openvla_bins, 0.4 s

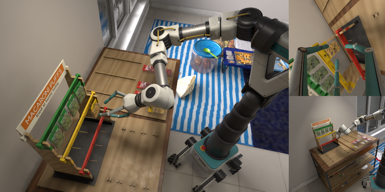R -180 70 947, -78 24 58, 11 96 -26, 66, tips 0 -39 200, 34 20 200, -34 20 200. Base. Camera 1020, 4 -62 -79

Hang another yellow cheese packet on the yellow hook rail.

187 134 141 119 157 99 109 128 124 128 131 130 128 125 130 128 128 128 128
